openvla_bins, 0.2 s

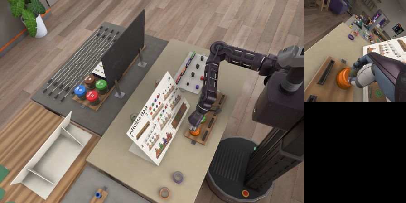R 241 144 1243, 7 56 83, -70 62 -36, 20, tips 13 23 104, 20 54 106, 5 56 105, -9 35 47, -18 35 43. Base. Camera 1201, -8 -54 -83

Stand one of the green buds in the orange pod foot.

128 129 129 128 128 128 15 128 128 128 128 128 128 128 128 128 128 128 128 128 128 128 128 128 128
